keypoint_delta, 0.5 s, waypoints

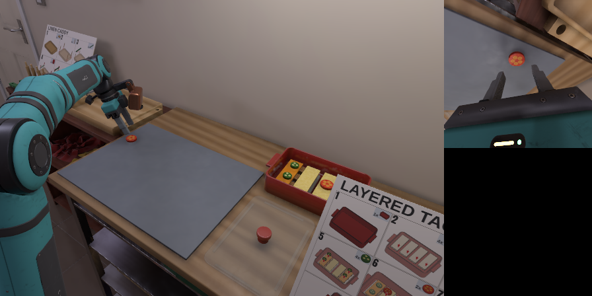R -327 553 920, 34 94 2, -5 0 100, 56. Camera 620, 2 57 82, 100 -3 0

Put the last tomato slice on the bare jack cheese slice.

R501543500
